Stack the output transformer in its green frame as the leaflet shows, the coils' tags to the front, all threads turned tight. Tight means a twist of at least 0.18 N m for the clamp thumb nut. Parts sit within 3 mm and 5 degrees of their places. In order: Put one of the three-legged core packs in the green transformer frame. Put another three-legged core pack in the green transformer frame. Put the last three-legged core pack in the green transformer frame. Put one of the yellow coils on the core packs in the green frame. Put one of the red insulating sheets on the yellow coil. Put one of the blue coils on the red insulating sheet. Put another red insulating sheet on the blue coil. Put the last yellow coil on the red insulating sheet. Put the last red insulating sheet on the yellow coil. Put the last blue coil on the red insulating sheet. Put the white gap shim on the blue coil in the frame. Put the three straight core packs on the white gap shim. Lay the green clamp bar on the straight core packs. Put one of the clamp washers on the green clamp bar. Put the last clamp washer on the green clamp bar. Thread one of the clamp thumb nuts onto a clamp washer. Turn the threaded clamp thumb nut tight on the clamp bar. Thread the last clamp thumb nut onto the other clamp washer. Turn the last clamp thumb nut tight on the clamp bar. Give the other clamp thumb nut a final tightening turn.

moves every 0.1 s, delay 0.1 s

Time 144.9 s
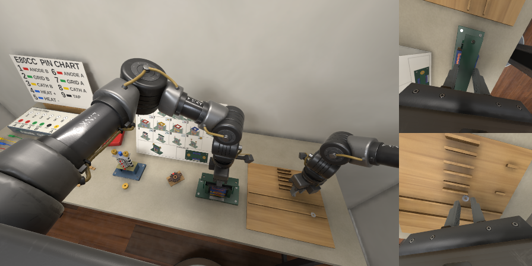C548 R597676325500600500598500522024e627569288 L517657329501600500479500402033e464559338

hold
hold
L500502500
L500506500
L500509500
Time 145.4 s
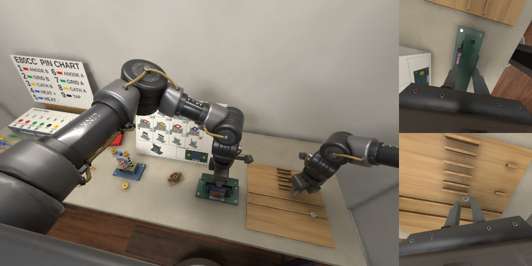C548 R597676325500600500598500522024e627569288 L517658329501600500479500402033e464560338

L500509500500500500510
hold
hold
hold
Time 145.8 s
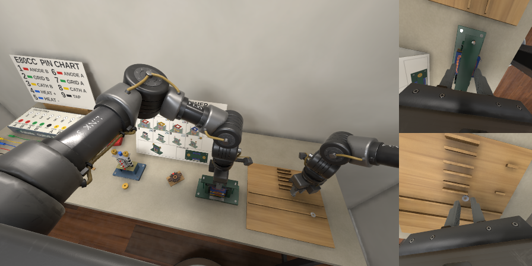C548 R597676326500600500598500522024e627569288 L517661330501600500479500402043e464561338

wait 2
R500503499
R500508499
R500515499
R499519499
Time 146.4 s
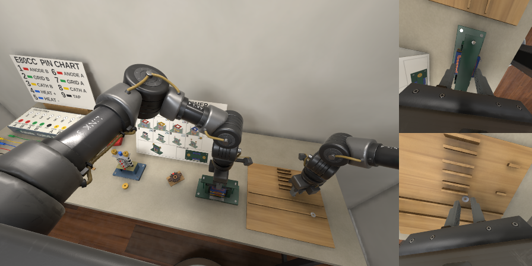C548 R597679325500600500598500522024e627571288 L517661330501600500479500402043e464561338

R499515499
hold
hold
R500500500500500500486
hold
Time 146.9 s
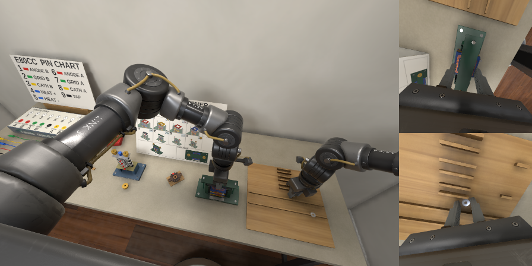C548 R597683325500600500598500522024e626573289 L517661330501600500479500402043e464561338

hold
hold
hold
hold
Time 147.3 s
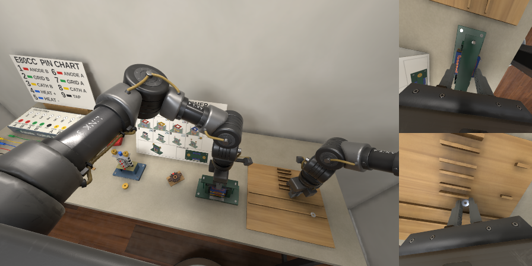C548 R597683325500600500598500522016e626573289 L517661330501600500479500402043e464561338

R499489500500500500490 L498493500
R496477500 L494485500e495486503
R483468500 L480480501e482480507
R467467500 L464480502
R453467500 L449481504
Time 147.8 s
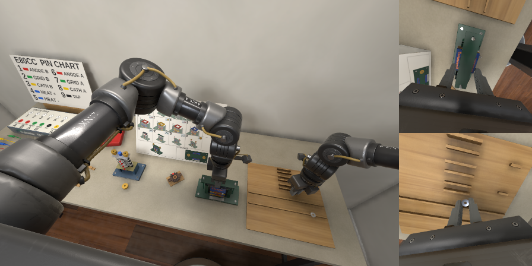C548 R593675325500600500598500522016e625567290 L512655330500600500479500402043e457556341

R445469501 L441482505
R443471501 L437483505
R443473500 L438484505
R443475500e464487527 L438484504e438482499
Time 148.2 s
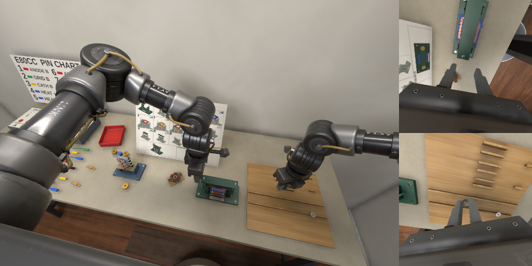C548 R573663325500600500598500522016e616563298 L490649331501600500479500402043e435550343

R443478500 L438484504
R443482500 L437484505
R443485501 L437485505
R444491501 L438486505
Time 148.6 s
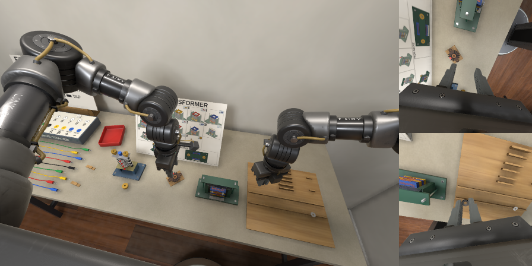C548 R551654326500600500598500522016e600559308 L466642334501600500479500402043e409544340

R448497501e454495517 L438487504500500501500e438488476
R460504500e462494513 L438487504e441488472
R476509500e473497508 L438488504e440491467
R489508500 L439489505e444496464
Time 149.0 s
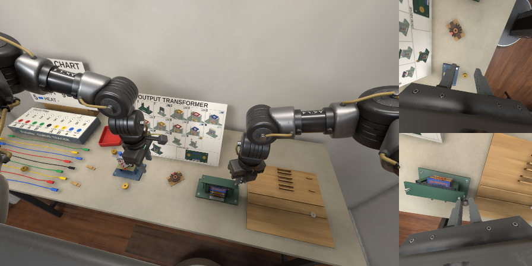C548 R533654326500600500598500522016e585558314 L443637335501600500479500402043e386540329

R497504500 L439490505e446498460
L440492505e451500459
L443494504e457503460
L458496503
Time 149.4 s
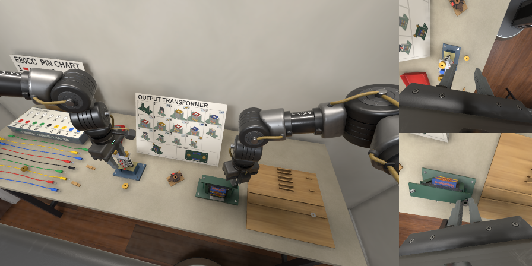C548 R532656326500600500598500522016e584559314 L419634337501600500479500402043e366540314

L473499502
L489500501
hold
hold
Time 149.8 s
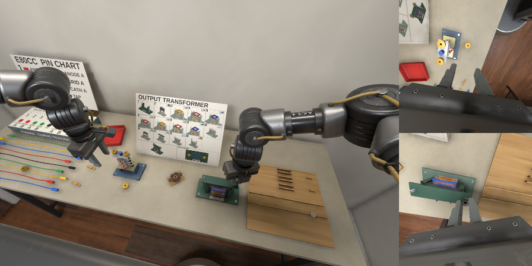C548 R532656326500600500598500522016e584559314 L409633338501600500479500402043e362541309

hold
hold
R500501500
R501503500
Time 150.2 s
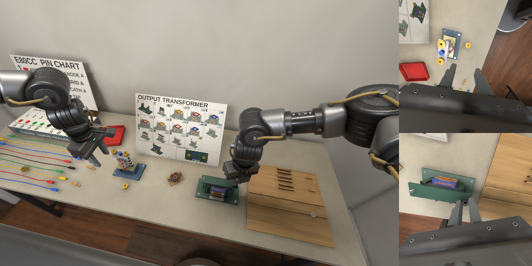C548 R532656326500600500598500522016e584559314 L410633338500600500479500402043e362541309

R501504500
R501504500
hold
R501501499
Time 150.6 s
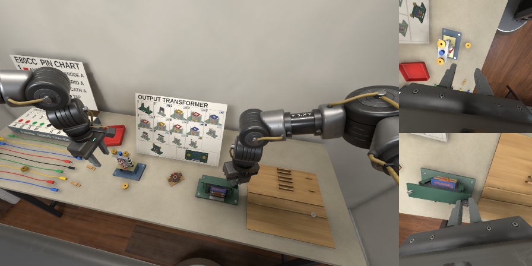C548 R532657326500600500598500522016e584560314 L409633338500600500479500402043e362541309

R500500500
R500500501
R499500501
R499500500
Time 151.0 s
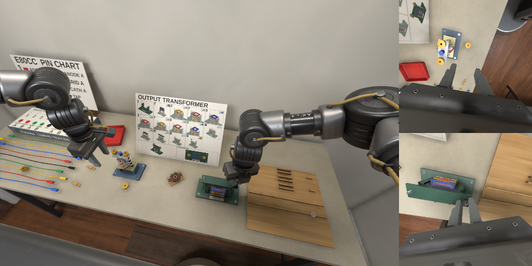C548 R532657326500600500598500522016e584560314 L410633338500600500479500402043e362541309

R499500499
R500500499
R501500499
hold
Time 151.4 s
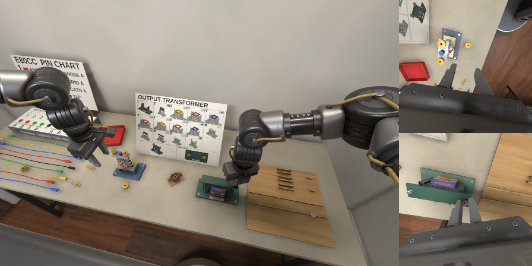C548 R532657326500600500598500522016e584560314 L410633338500600500479500402043e362541309

R501500500
R500501500
hold
hold
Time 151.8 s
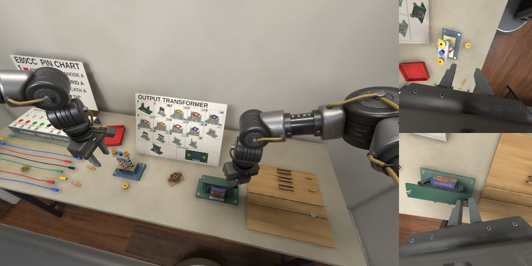C548 R532657326500600500598500522016e584560314 L410633338500600500479500402043e362541309

hold
R500503500
R500507500500501500510
R500506500500501500506
R500503500
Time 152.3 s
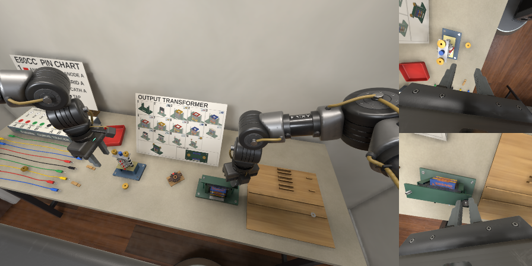C548 R532659326500600500598500521025e584562314 L410633338500600500479500402043e362541309

hold
hold
hold
hold
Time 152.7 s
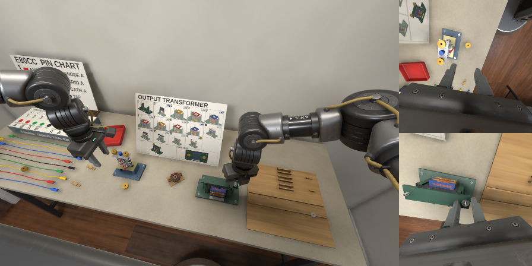C548 R532659326500600500598500521022e584562314 L410633338500600500479500402043e362541309

hold
hold
R502489500
R505479498
R518478495500500500503
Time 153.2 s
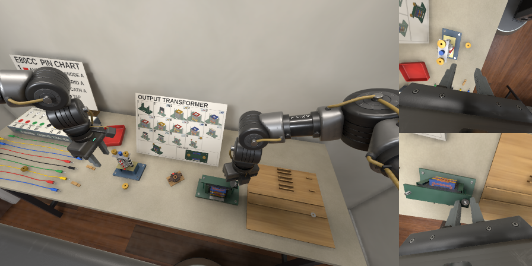C548 R533656326500600500598500521022e585559314 L410633338500600500479500402043e362541309

R532486490
R547496487
R554503485 L501499500
R558511484
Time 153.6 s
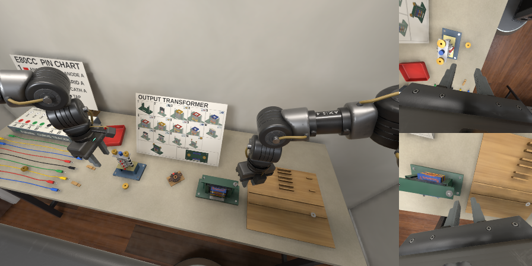C548 R548653322500600500598500521025e600556309 L410633338500600500479500402043e362541309

R556515483e550506473
R557519483e549506470
R556521483e545509468
R557524483e544511465
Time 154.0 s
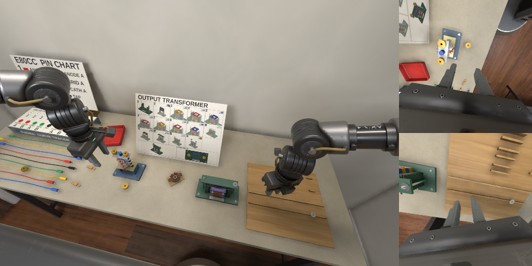C548 R570660315500600500598500521025e619559297 L409633338500600500479500402043e362541309

R557525484e540511464
R557525484e538510462
R557524484e535509461
R555522484e531507462
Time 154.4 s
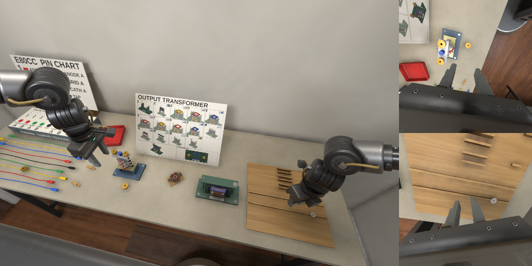C548 R591669309500600500598500521025e633563283 L409633338500600500479500402043e362541309

R552521484e526506465
R539518489e517505475
R525515493
R511508497
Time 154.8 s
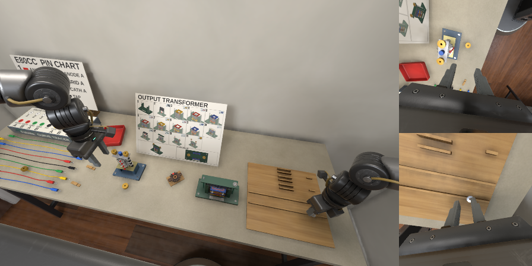C548 R607677304500600500598500521025e640566273 L409633338500600500479500402043e361541309

hold
R500500500
hold
hold
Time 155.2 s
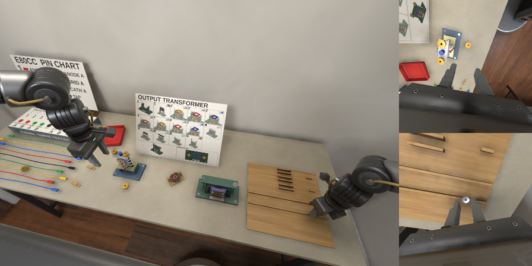C548 R608677304500600500598500521025e641566272 L409633338500600500479500402043e362541309

R500503500
R500507500
R500510500
R500510500
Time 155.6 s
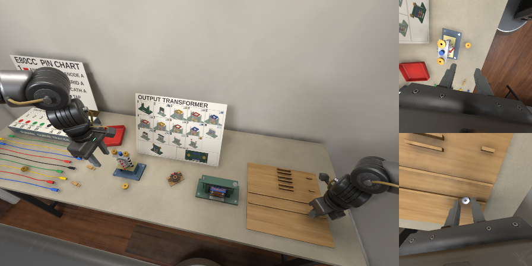C548 R608680304500600500598500521025e640568273 L409633338500600500479500402043e362541309

hold
hold
R500501500500500500485
hold
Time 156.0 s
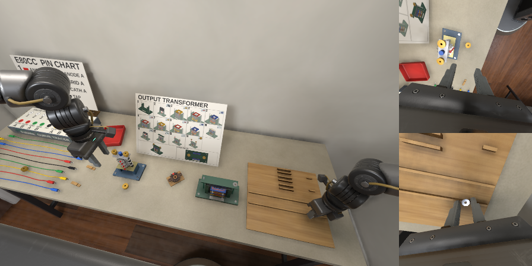C548 R608681304500600500598500521025e640569273 L409633338500600500479500402043e362541309

hold
R501501500
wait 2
R499496500
R495491501
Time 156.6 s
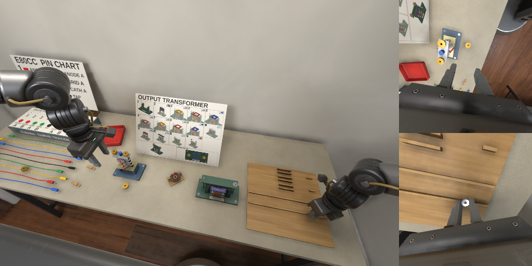C548 R608681304500600500598500521017e640569273 L409633338500600500479500402043e362541309

R481485505
R464482510
R450479514
R442478515e471492538
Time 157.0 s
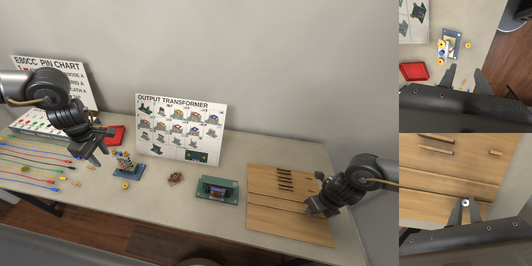C548 R599675307500600500598500521017e635567280 L409633338500600500479500402043e361541309

R438477516e464491542
R438476516e460489542
R438476516
R438476516
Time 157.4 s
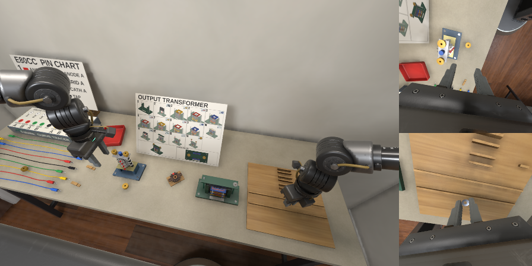C548 R576666313500600500598500521017e621563295 L409633338500600500479500402043e362541309

R438478515
R438479516
R438480516
R438483516e445491525
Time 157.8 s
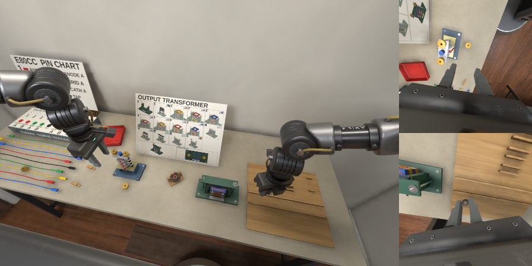C548 R552658319500600500598500521017e601560308 L409633338500600500479500402043e362541309

R439486516e442492522
R439489516e441495518
R439493516e443498513
R439497516e440500510
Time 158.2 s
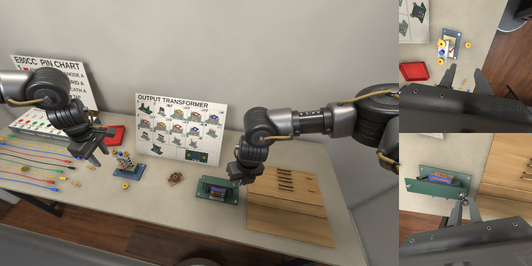C548 R529653325500600500598500521017e579558315 L409633338500600500479500402043e362541309

R440501515
R444504515
R458508511
R474511507
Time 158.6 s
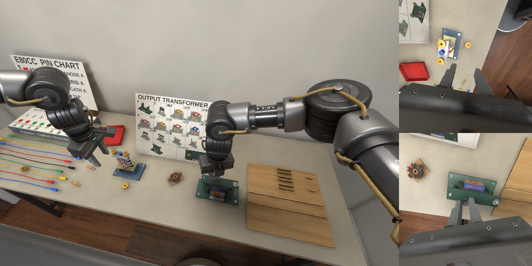C548 R506653331500600499598500521017e557559316 L410633338500600500479500402043e362541309

R489508503
hold
hold
hold
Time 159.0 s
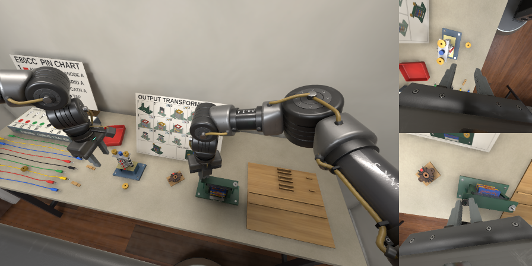C548 R501656333500600500598500521017e554561316 L409633338500600500479500402043e362541309

hold
R500501500
R500502500
R501504499
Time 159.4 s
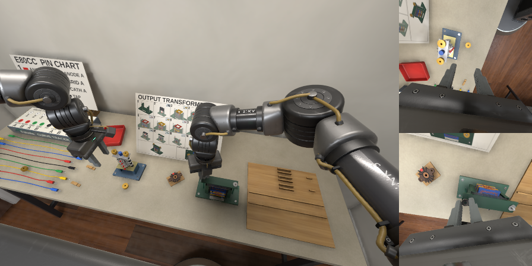C548 R502656333500600500598500521017e554561316 L410633338500600500479500402043e362541309

R501504499
hold
R501501500
R501500501
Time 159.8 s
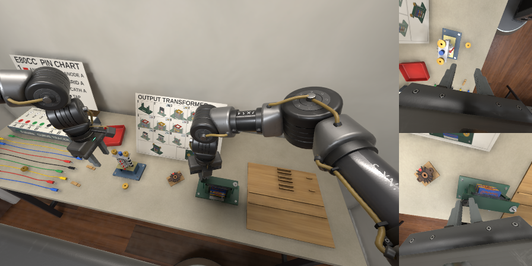C548 R502657333500600500598500521017e554562316 L409633338500600500479500402043e362541309

R500500501
R499500501
R499500500
R499500499
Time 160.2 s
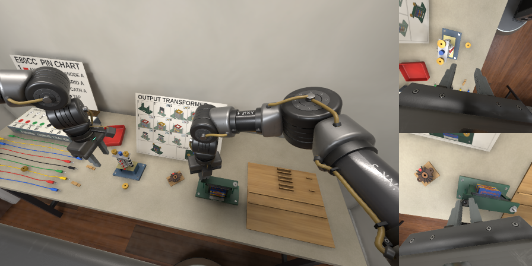C548 R501657333500600500598500521017e553562316 L409633338500600500479500402043e362541309

R500500499
R501500499
R502500500
R501500500
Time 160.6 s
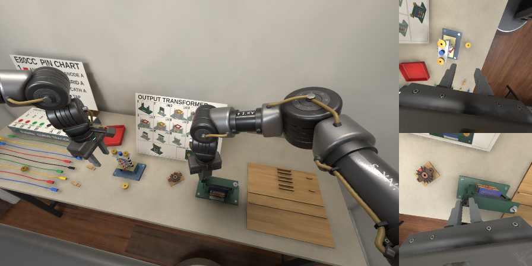C548 R502657332500600500598500521017e554562316 L409633338500600500479500402043e362541309

R500501500
hold
hold
hold
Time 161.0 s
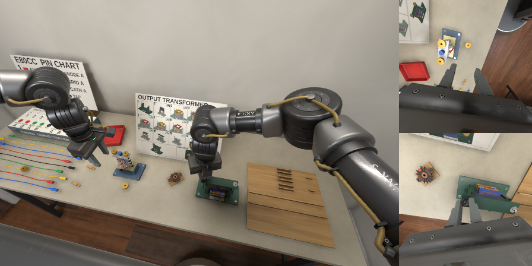C548 R502658332500600500598500521017e554562316 L409633338500600500479500402043e362541309

R500503500
R500506500500499500510
R500506500500499500505
R500503500
hold
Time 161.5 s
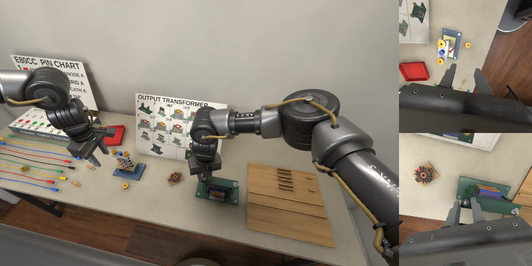C548 R502659333500600500598500522022e553563316 L409633338500600500479500402043e362541309

hold
hold
R502489499 L501509499500495499493
R506479499 L502519498500489497500
R519474496 L503530495500478493500
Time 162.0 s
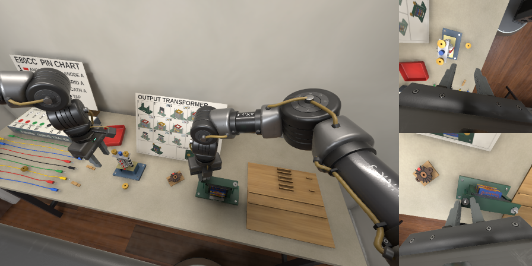C548 R502656332500600500598500522022e555561316 L410636338502600500486500401036e361543309

R535477493 L505536493500469490500
R550480489 L506541492501462489500
R558483488 L507542493503460489500
R562486486 L506544493504459489500
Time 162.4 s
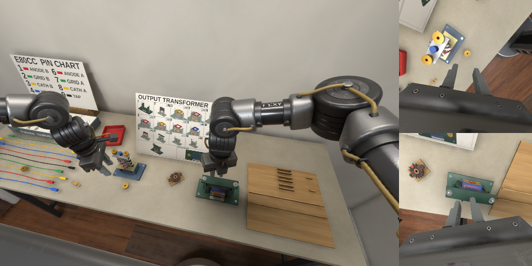C548 R519648329500600500598500522022e573555316 L412651335514599505531500405036e357552304

R563488486 L505544494506460489500
R561490486 L504542494507461490500
R561492487e559487481 L503539495508463492500
R562493487 L502534496506471494500
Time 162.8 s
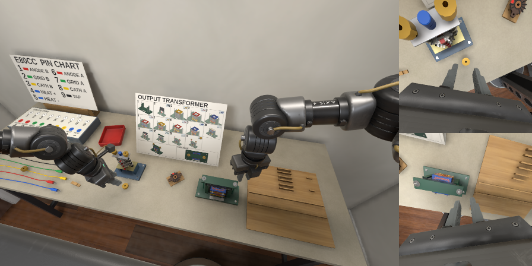C548 R542644324500600500598500522022e597551310 L414668333520596522574500433036e354562299

R562494487 L501527497505481496500
R562495487 L501516499
R561495487
R561495486 L500500500500500500500
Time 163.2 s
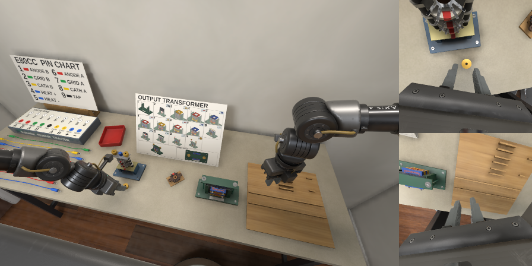C548 R566642319500600500598500522022e617548298 L414676333519594529584500446036e355567299

R561495486e547494459
R562496487e545494456
R561497487e539494456
R560497487e536495455
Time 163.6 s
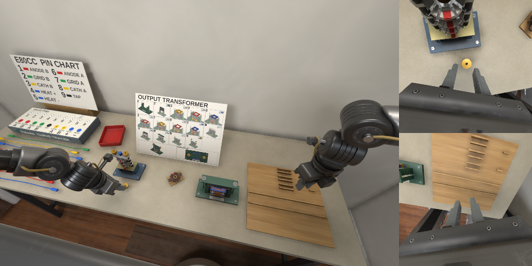C548 R590640314500600500598500522022e635546282 L414675333519594529584500446036e355567299

R556498488
R542499491
R527500494
R512500498
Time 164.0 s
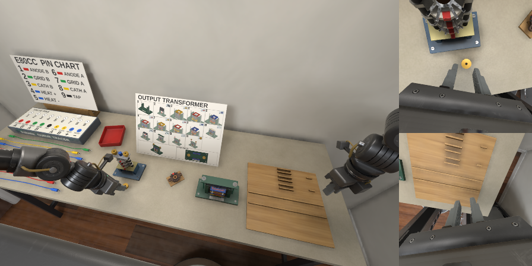C548 R606640310500600500598500522022e643546269 L413675333519594529584500446036e354567299

hold
hold
hold
hold
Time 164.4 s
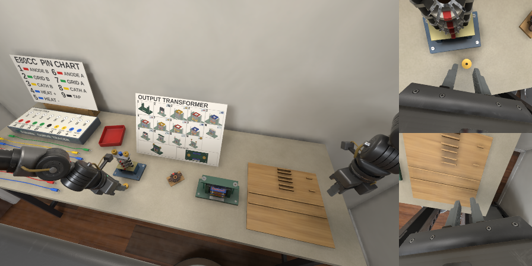C548 R608640310500600500598500522022e644546268 L414675333519594529584500446036e355567299

L502504501
L504510503
L505518505
L505522507
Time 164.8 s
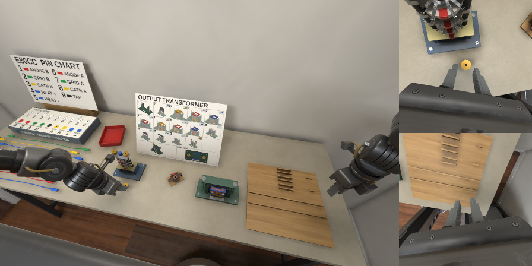C548 R608640310500600500598500522022e644546268 L415679334519594529584500446036e357569301

L504517505
hold
L500501500
L500500499501500500474
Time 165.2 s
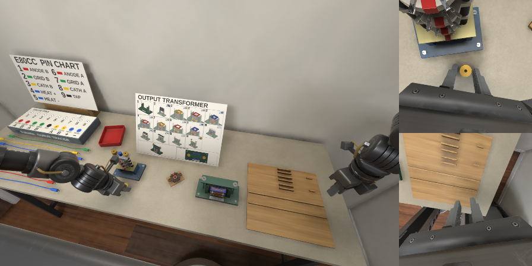C548 R608640310500600500598500522022e644546268 L416683335519594529584500446036e359572303

hold
L500500500
hold
hold
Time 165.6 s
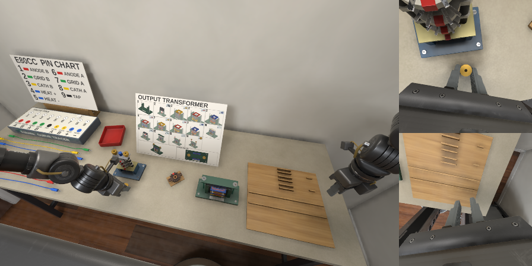C548 R608640310500600500598500522022e644546268 L416683335519594529584500446025e359572303

hold
L505489499
L511478498
L523472496
L532477494e512495517
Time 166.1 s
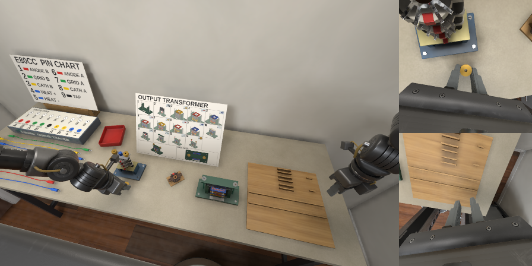C548 R608640310500600500598500522022e644546268 L420677334519594529584500446025e359570303

L539489493e521504525
L538503493e526510528
L529515494499500500500
L518518496
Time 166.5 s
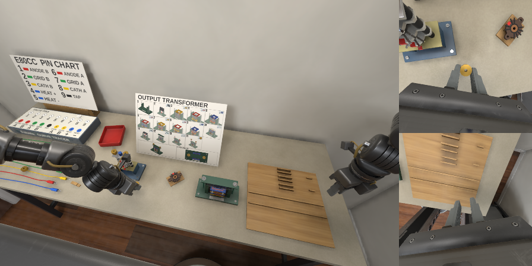C548 R608640310500600500598500522022e644546268 L433676332518594529584500446025e367573313

L508514498
hold
hold
hold
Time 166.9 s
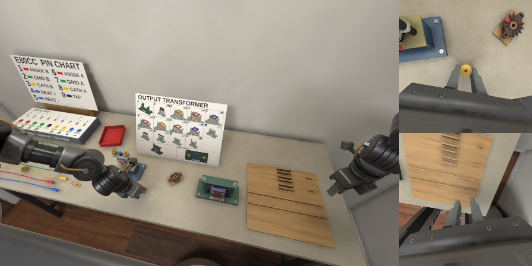C548 R608640310500600500598500522022e644546268 L436680331519594529584500446025e370576314

L500501500
L499503500499500501500
L499508499
L500511499499500501511
L500509499
